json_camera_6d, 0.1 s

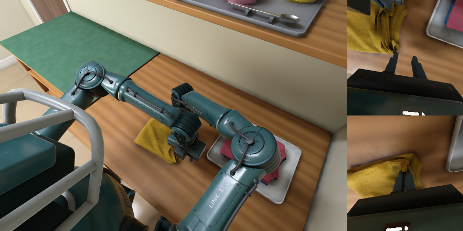R 43 61 762, 6 64 77, 84 39 -39, 6. L 45 140 641, 6 54 84, 84 43 -33, 36. Base. Camera 1492, -1 -59 -81
{"right": {"position": [0.043, 0.061, 0.762], "rotation": [0.542, -0.666, 0.513, 0.838, 0.386, -0.386], "gripper": 0.006}, "left": {"position": [0.045, 0.140, 0.641], "rotation": [0.537, -0.727, 0.428, 0.842, 0.429, -0.329], "gripper": 0.036}, "base": [0.000, 0.000, 0.000]}

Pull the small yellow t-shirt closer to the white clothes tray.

{"right": {"position": [0.044, 0.062, 0.762], "rotation": [0.542, -0.666, 0.512, 0.838, 0.385, -0.386], "gripper": 0.005}, "left": {"position": [0.045, 0.140, 0.641], "rotation": [0.537, -0.727, 0.428, 0.842, 0.429, -0.329], "gripper": 0.036}, "base": [0.000, 0.000, 0.000]}
